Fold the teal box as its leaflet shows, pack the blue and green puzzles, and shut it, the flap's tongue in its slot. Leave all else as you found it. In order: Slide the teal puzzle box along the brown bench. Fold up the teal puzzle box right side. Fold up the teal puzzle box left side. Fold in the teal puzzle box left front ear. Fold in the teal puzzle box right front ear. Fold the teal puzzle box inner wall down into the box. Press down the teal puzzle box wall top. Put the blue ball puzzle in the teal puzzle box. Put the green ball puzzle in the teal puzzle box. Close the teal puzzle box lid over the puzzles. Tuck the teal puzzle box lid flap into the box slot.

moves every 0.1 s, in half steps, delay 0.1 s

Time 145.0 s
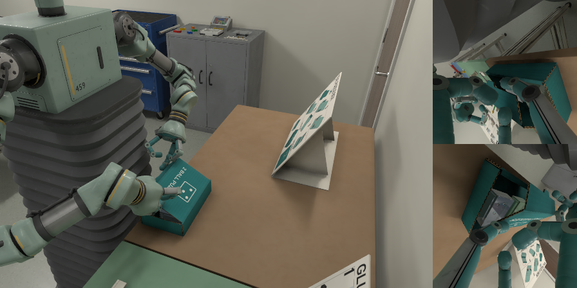C532 R469643416525574563527432569011t500499647i517509608m483510609e393615349 L464647460473567430525575562010t500501647i516491608m483490608e471614572

Rt500499500
Rt500499501
hold
hold
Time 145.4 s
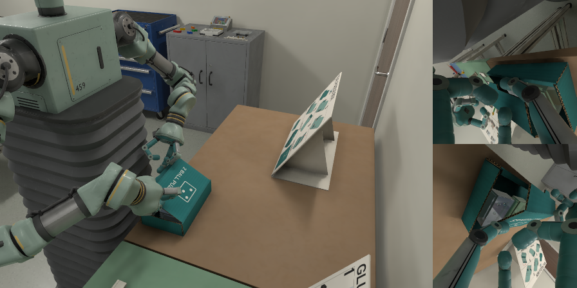C532 R469643416525574563527432569010t500500647i517509608m483510609e393615349 L463647458473567431524574563010t500500647i516491608m483490608e473617568

hold
hold
L500500500
hold
Rt500499500
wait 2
R500500500499500502500 L497494482497498495500
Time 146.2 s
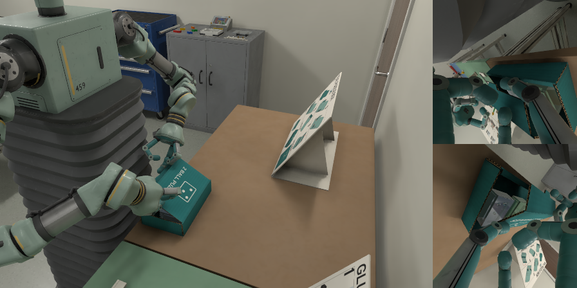C532 R469643416525574563527432569010t500500647i517509608m483510609e393615349 L463647458473567431524574563010t500500647i516491608m483490608e473617567

R500502500 L495492465495496490500
R503502499497500501500t500499501 L492488447494496487500
R503504497 L491488442494496485500
R506504496 L492486441492494485500e487546437
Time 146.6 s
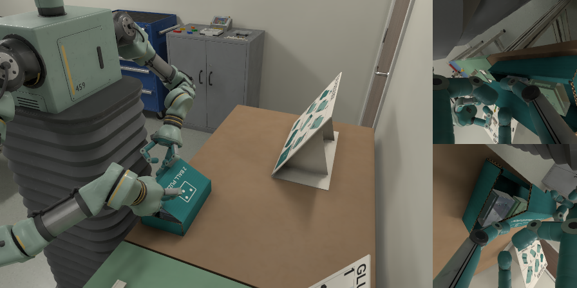C532 R470644416524574562527433569010t500501646i517509608m483510609e393615349 L462646452477567429527574561010t500500647i516491608m483490608e472620563

R505504497497500501500 L493488443492494485500e484544440
L499496458494496487500e485534455
Rt500496502 L505502472495498490500t500496499e490520473
Rt500495503 L509510486495498488500t500495498
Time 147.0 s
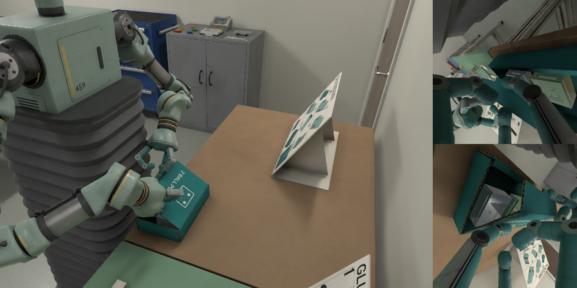C532 R471644414524575561528434570012t500503645i517509608m483510609e395615349 L462646444484566427531574560012t500504648i516491608m483490608e470627555

Rt500494503 L509512490493500483500t500494497
L511512493490500478500t500494497
Rt500493504 L513512494490500478500t500494497
Rt500493504 L515510492493500483500t500493496
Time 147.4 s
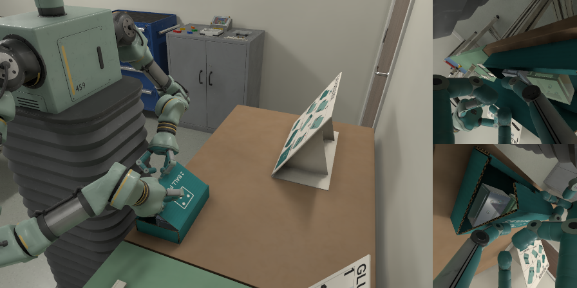C532 R471644415524575561528434570011t500502646i517509608m483510609e395615349 L464648443490565424538573557011t500503648i516491608m484490608e467629554

L516510490
Rt500494503 L513506492t500493496
Rt500494503 Lt500492496m500502500
R494504504500500500500 L503502499
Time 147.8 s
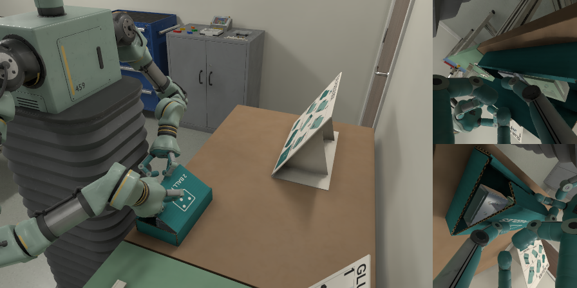C532 R471644414524575561528434570010t500500647i517509608m483510609e395615349 L466650442494564423542571556011t500502648i516491608m484489608e465630555

R492506506497500501500 L498504499t500492495
R492508506 L496506501t500491495m499503501
R492510506497500503500t500495502 L496508501
R491512508495500503500 L494508500t500491495m499504500
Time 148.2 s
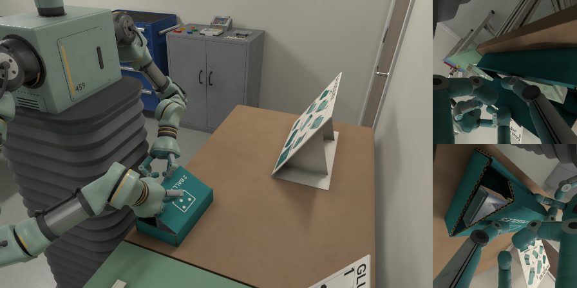C532 R471645415524576560528435571010t500500647i517509608m483510609e395615349 L466651442494564423542571556011t500502648i516491608m484489608e464630555

R489514507495500503500 L494510500
R487514508493500502500 L493506502t500490494
R484516510492500504500 L491502501
R484516511492500504500 L491498501t500489493
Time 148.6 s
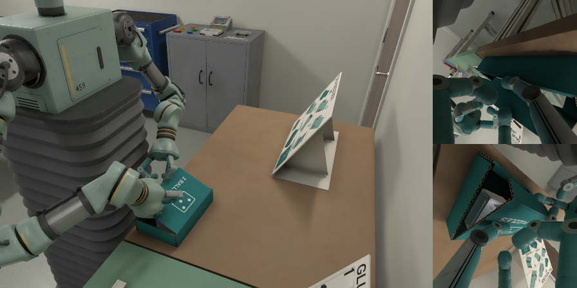C532 R470646415524578558529437572010t500501646i517509608m483510609e395615349 L465653442494564423542571556011t500502648i516491608m483490609e462631555

R484518511494500504500 L491496501499498504500
R486516510t500492504 L492496499t500488493
R489512509497498503500t500490505 Lt500488493
Rt500489506 Lm501501500
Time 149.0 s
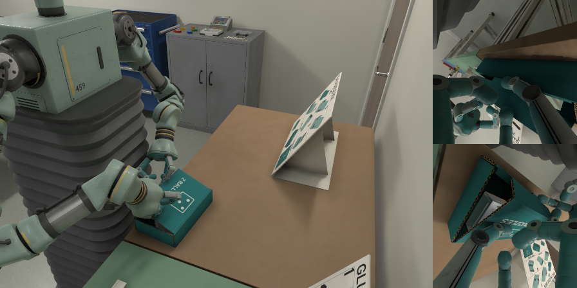C532 R469648415523580555530440574013t500504644i517509608m483510609e395615349 L463654443494564424541571557011t500502648i516491608m483492608e461631556

R491508510499498502500 L499492497t500487492
Rt500488507 Lm501500499
Rt500487507
Rt500486507 L496490499497502503500t500487492m501500499
Rt500485508 L491490501498504506500
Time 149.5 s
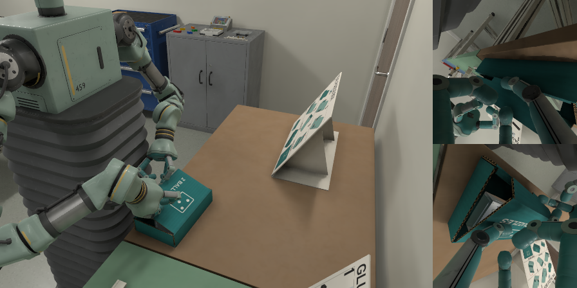C532 R468648415523581555530441575012t500504644i517509608m483510609e395615349 L463654443493564424541571557010t500502647i516491608m483492608e461631556

Rt500484508 L486488504499504510500t500486492m501500500
Rt500484508 L484486505498504512500m500499500
R494508506501502503500t500484507 L481476500500502513500t500487492
R496502505503508505500t500484507 L482460490500498513500t500488492
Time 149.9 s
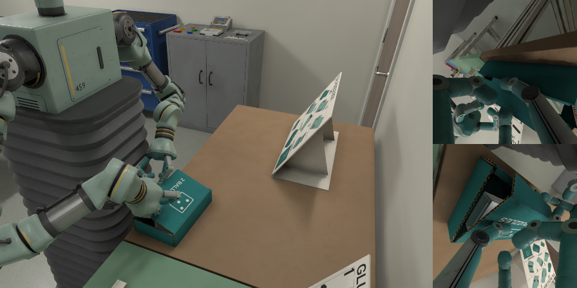C532 R468648415523581555530441575011t500502645i517509608m483510609e395615349 L462654444490565424539572557009t500500647i516491608m484491608e462630557

R497496501506516508500t500484507 L481448473500494513500
R499492502506518508500 L481450456501492511500t500490493
R499492502508516509500 L481458443499492508500
R503492499510510509500t500490504 L480470439501494504500e499530418
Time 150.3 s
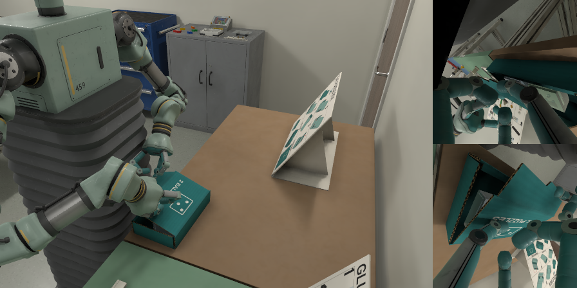C532 R469646415524580554536440572012t500496649i517509608m483510609e395614349 L458648442486564425532575558014t500493643i516491608m484491608e465631553

R505492497509506511500t500492503 L481478448501494504500t500497498
R508490496509502511500t500495502 Lt500499500
R509490497509502511500t500497501 L499492483t500500501
R509492497509500511500t500499500 L514496488500500500500t500501502
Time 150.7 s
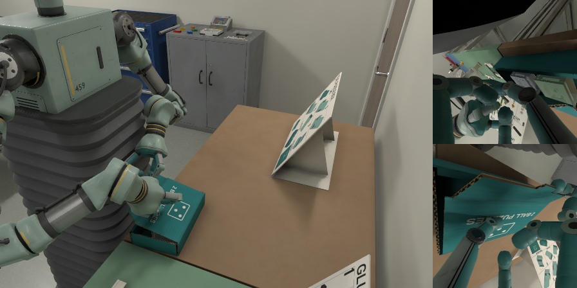C532 R469645415523579557542440568017t500489652i517509608m483510609e396613348 L455644434487564425529575559016t500490640i516491608m484491608e464635542

R509492499507500511500t500501499 L521498488t500503502
Rt500502499 L520498492t500504503
Rt500502499 Lt500505503
Rt500503499 L503498499t500506503
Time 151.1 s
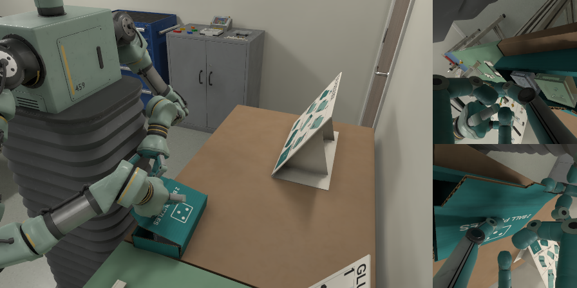C532 R471644414518578560546439565017t500490651i517509608m483510609e399612347 L457643432487564425528575559016t500490641i516491608m484491608e467635539

Rt500505498 Lt500507504
Rt500505498 Lt500508504
Rt500506498 Lt500508504
Rt500506498 Lt500507503
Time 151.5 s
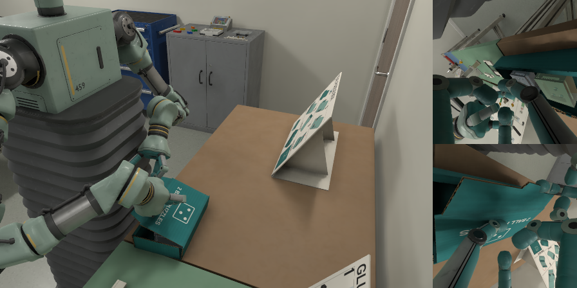C532 R471644414517578561547440564013t500496649i517509608m483510609e399611347 L458643431487564425528575559012t500497645i516491608m484491608e467635539

R499500502t500504498 Lt500501501
R501502503 Lt500498499
Lt500497499
Rt500499501 Lt500498499
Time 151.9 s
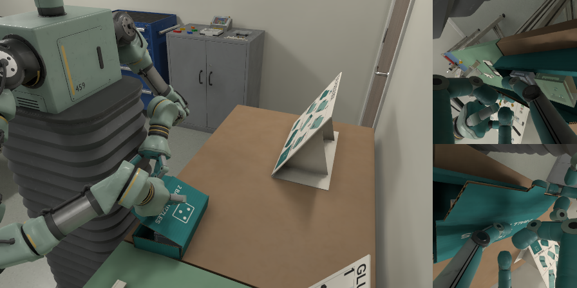C532 R471644414517578561547440564012t500503645i517509608m483510609e399612347 L458644431487565425528575560011t500502648i516491608m484491608e467634539

Rt500498501
Rt500497501
hold
Rt500497501
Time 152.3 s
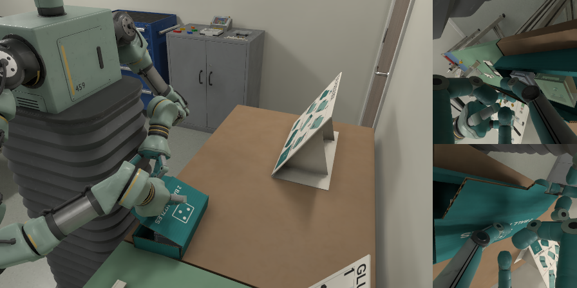C532 R471645414517578561547440564011t500502646i517509608m483510609e400612347 L458644431487564425528575560010t500500647i516491608m484491608e467635539

L494504504
Rt500497502 L488510505
R497498501 L483516507
Rt500497501 L480516508
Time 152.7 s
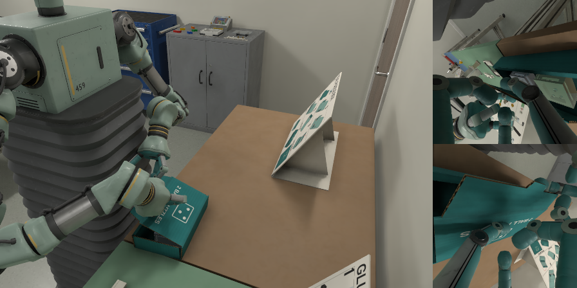C532 R471644414517578561547440564010t500501646i517509608m483510609e400612347 L458644431487564425528575560010t500500647i516491608m484491608e466635540

Rt500498501 L478512510
L476506509
L474502508
L476498509
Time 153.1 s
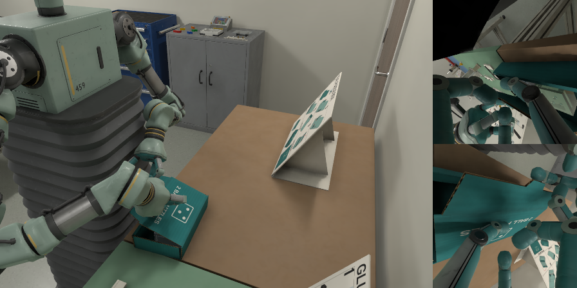C532 R471644414517578561547439564010t500499647i517509608m483510609e399612347 L454647432487565425528575560010t500500647i516491608m484491608e463636541

L483498507
hold
Rt500499500 L495498503
Rt500499500
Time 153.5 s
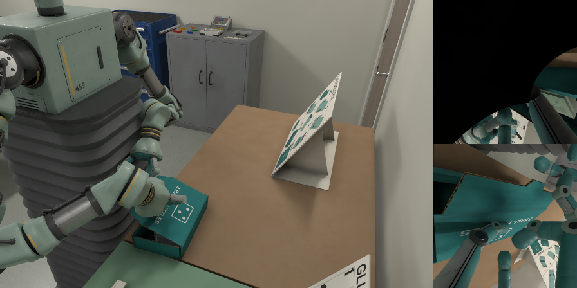C532 R471644414517578561547439564010t500499647i517509608m483510609e399612347 L451647433487564425528575560010t500500647i516491608m484491608e460637542

Rt500499500
Rt500500501
R500498500t500500501 L499498502
R504498499t500501500 L504498499 B497500500
R509498497 L511498497 B494500500
R514496496t500499500 L516498497 B491500500
R519496494 L519496494 B489500500
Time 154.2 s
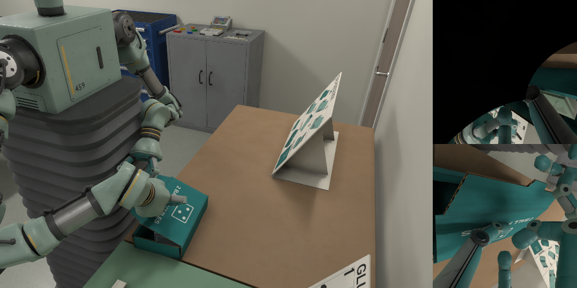C532 R471645414517578561547440564010t500501647i517509608m483510609e399612348 L451647433487565425528575560010t500500647i516491608m484491608e460637542

R526498492 L524498491 B487500500
R530498491e526506511 L529496488 B486500500
R533498490t500499500 L533498488 B485500500
R533498488 L533498488 B485500500
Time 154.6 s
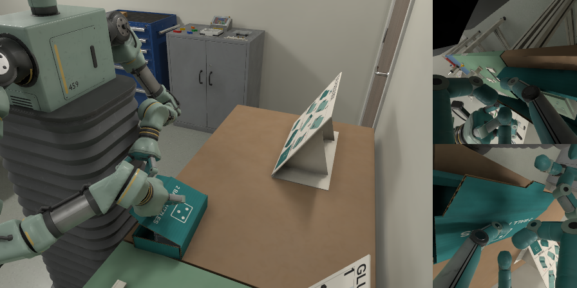C532 R470645414517578561547440564010t500500647i517509608m483510609e397611350 L450647434487565425528575560010t500500647i516491608m484491608e458636543

R532498487 L533498488 B485500500
R529498488 L531498489 B486500500
R526498492 L528496490e516494490 B488500500
R521498492 L521496492e511496491 B491500500
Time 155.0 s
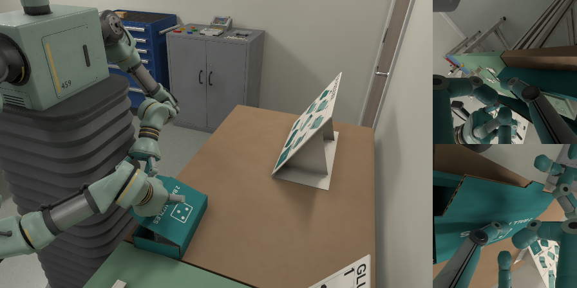C532 R470645414517578561547439564010t500500646i517509608m483510609e396612354 L450647434487565425528575560010t500500647i516491608m484491608e457634544

R516498495 L516498495 B494500500
R512498495 L511498497 B496500500
Rt500499501
hold
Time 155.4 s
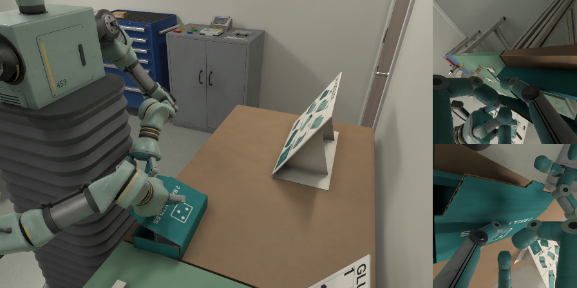C532 R470644414517578561547440564010t500500646i517509608m483510609e395611355 L450647434487565425528575560010t500500647i516491608m484491608e455633544

hold
L497498501
hold
hold
L499474502504498501500
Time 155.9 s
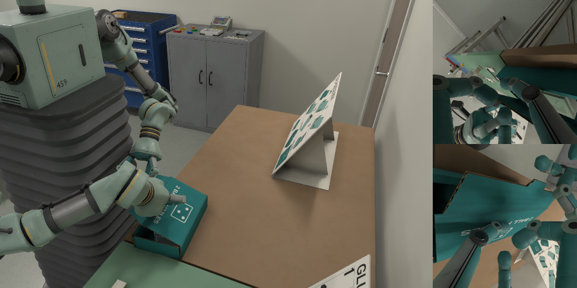C532 R471644414517578561547440564010t500500647i517509608m483510609e395611355 L451647434487565425528575560010t500500647i516491608m484491608e455633544

L502452501508498501500
L506436494510496501500
Rt500500501 L511436485512496502500
Rt500501500 L521448473511496504500
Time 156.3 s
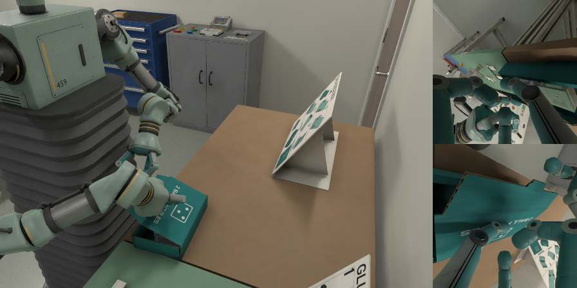C532 R471644414517578561547439564010t500500647i517509608m483510609e395611355 L451641434487567427527573562010t500500647i516491608m484491608e460631540

Rt500500499 L529464463511498506500
Rt500499500 L535490459511500506500
L533512462511500506500
L518526476509500505500e502500473
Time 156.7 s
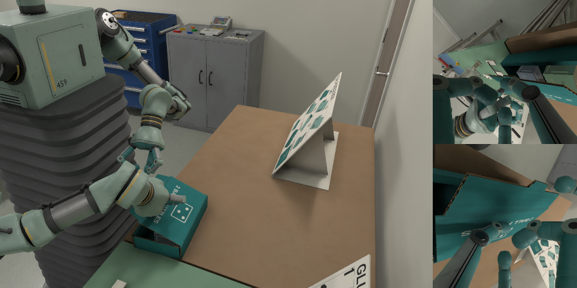C532 R471644414517578561547439564010t500501646i517509608m483510609e395611355 L456635428487571431524570567010t500500647i516491608m484491608e470626531

L503532490506500506500
L491534501504500508500
L488534505505500510500
L487536506505500512500
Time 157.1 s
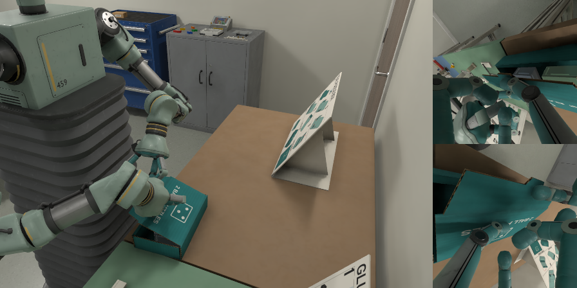C532 R471645414517578561547440564010t500500647i517509608m483510609e395611355 L458640425484574434522568570009t500500647i516491608m484491608e470626527

R504496501 L487536506506500513500
R524496497500494500500 L490536505507500511500
R547494492498490499500 L492536504508500509500
R564500489497484501500 L493536502508500509500
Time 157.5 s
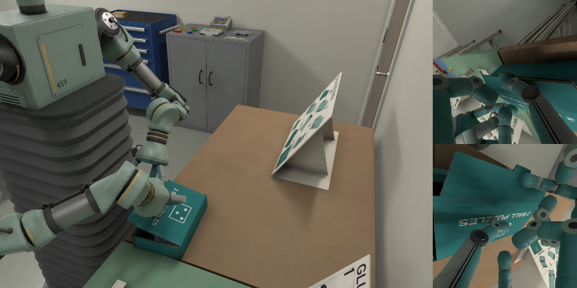C532 R471644414517578561547439564010t500500647i517509608m483510609e396611356 L456646426480574436518567572009t500500647i516491608m484491608e468628528

R573504488496480501500 L495536503508500509500
R575510491495476503500 L497524503
R575514491496476501500
R569524489497482501500 L499502504502500501500
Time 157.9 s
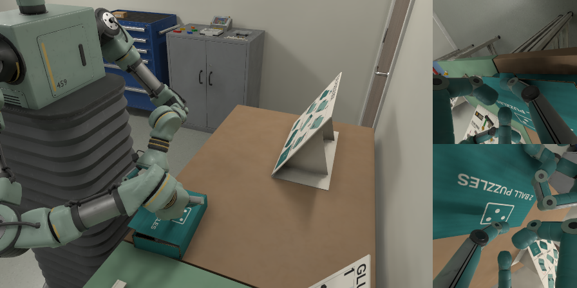C532 R483645411510579561540441570010t500500647i517509608m483510609e409608359 L455653426475576440514564575010t500499646i516491608m484491608e466629528

R558532490498490499500
R539528492498496499500 Lt500501501
L497498501
hold
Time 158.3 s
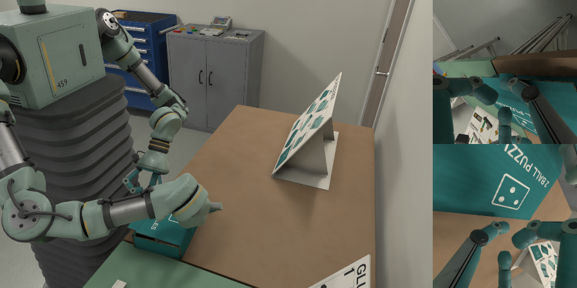C532 R492650410504579561534442573010t500500647i517509608m483510609e420607366 L455653426475576440514564576010t500499646i516491608m484491608e466629528

hold
hold
Lt500502501
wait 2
R497496501 Lt500501500
hold
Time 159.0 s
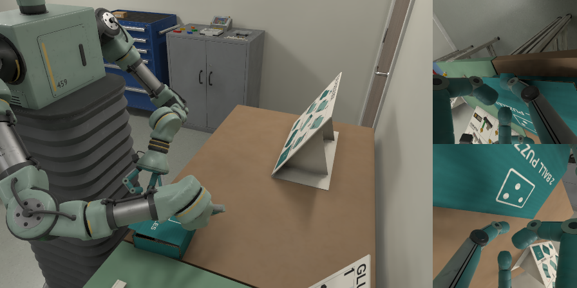C532 R494651409505580560534442574010t500500647i517509608m483510609e421607367 L455653426475576441514564576009t500500647i516491608m484491608e466629528

Lt500501500
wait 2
R492506504
R489514507500502500500
R489516507
R492512506 Lt500501501
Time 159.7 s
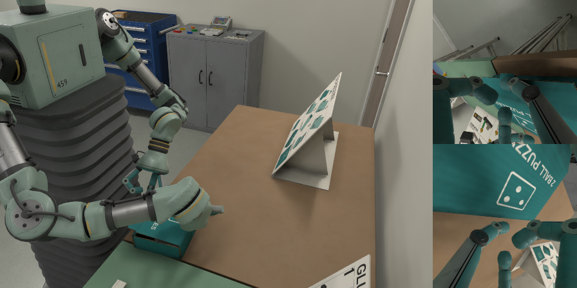C532 R493653410505580560534442574010t500500647i517509608m483510609e420607366 L455653426475576441514564576009t500500646i516491608m484491608e466629528

R495508503
R497508503
L499502502497500495500
L499508502494502492500
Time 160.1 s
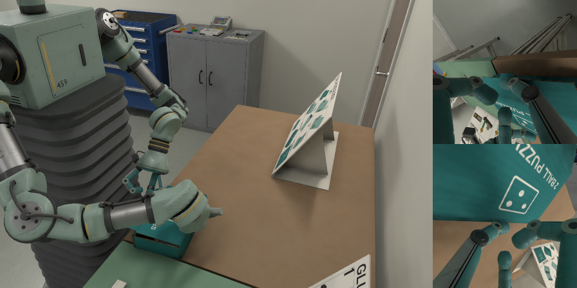C532 R492654410505580560535442574010t500501646i517509608m483510609e419609367 L455653426475576441514564576009t500500647i516491608m484491608e466629528

L499512502493502489500e477516507
L502512501492500487500
L502510501490498484500
L502506501489496482500
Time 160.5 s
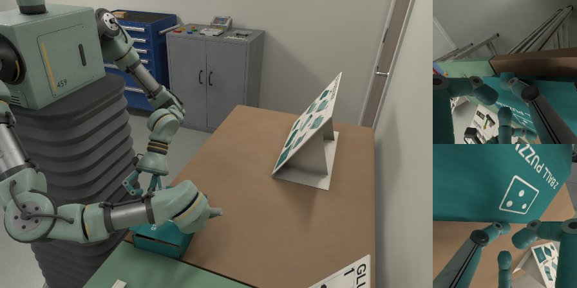C532 R492654410505580560535442574011t500501646i517509608m483510609e419609367 L455655426479576438518565573009t500500647i516491608m484491608e463631529

L504502499487496481500
Rt500497501 L507498498487496481500
L509494499487494481500
R497500501 L509492499487494481500
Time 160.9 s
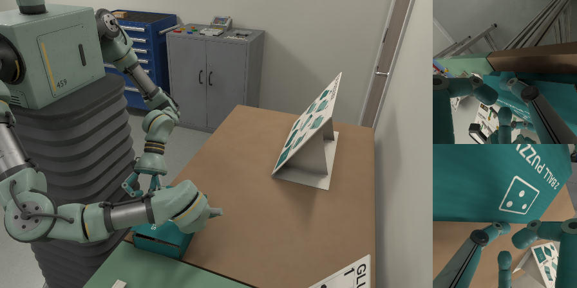C532 R492654410505580560535442574011t500501646i517509608m483510609e419609367 L456655426488573432524568569010t500499646i516491608m484491608e459634532

Rt500497502 L509490499487494481500t500503501
R497500501t500496502 L509488499489494484500
L506490500491496489500t500504502
Rt500496503
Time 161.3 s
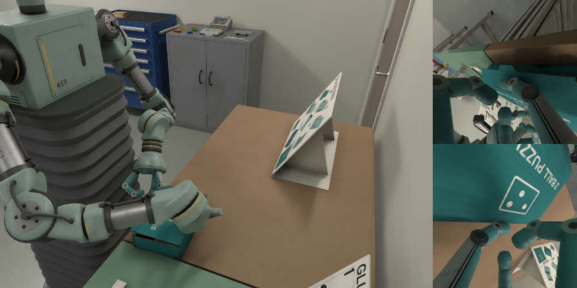C532 R492654410505579560535442574011t500501646i517509608m483510609e419609367 L458654425498569427529570565010t500499646i516491608m484491608e454636534

hold
Rt500495503
hold
hold
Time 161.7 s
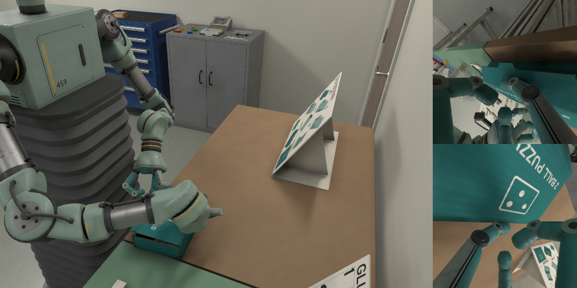C532 R492654410505579560535442574011t500501646i517509608m483510609e419609367 L458654425499568426529571565009t500500647i516491608m484491608e453636535

Rt500494503 L494502500503500505500
L490506499507500511500
L485510501510500514500
L482512503512502514500
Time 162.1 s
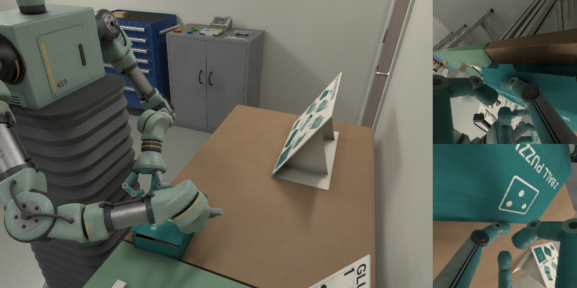C532 R492654410505579560535442574011t500501646i517509608m483510609e419609367 L457654425497569428527570566010t500500646i516491608m484491608e454636534

Rt500494503 L480512504510502514500
L482512505510504514500t500504502
Rt500493503 L482512505508504513500
L484512505508504513500
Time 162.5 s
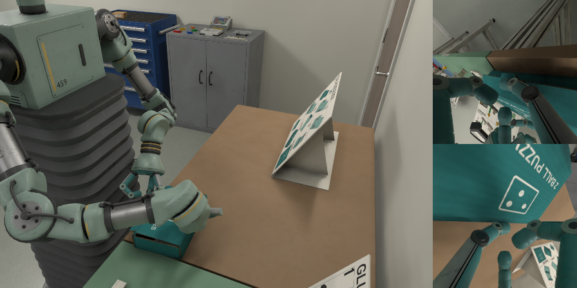C532 R492654410505579561535442574011t500501646i517509608m483510609e419609367 L455656425492572431523568569010t500499646i516491608m484491608e455635532

L488510505
Rt500493503 L492506504t500505503
hold
hold
